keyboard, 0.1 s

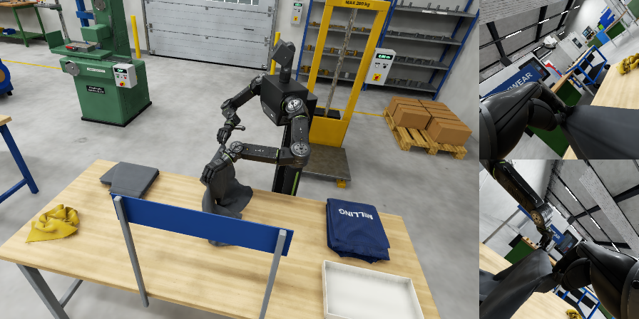R -31 819 1279, -21 71 -67, -22 -70 -68, 0, tips 13 39 102, 17 49 106, 3 47 104, -11 43 102, -23 44 92. L -98 817 958, -37 86 -34, 64 50 58, 0, tips 13 -38 102, 17 -49 106, 3 -46 104, -11 -42 102, -23 -44 92. Base. Camera 1155, 4 58 81, 100 -7 0

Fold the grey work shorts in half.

R> f10 L> f9
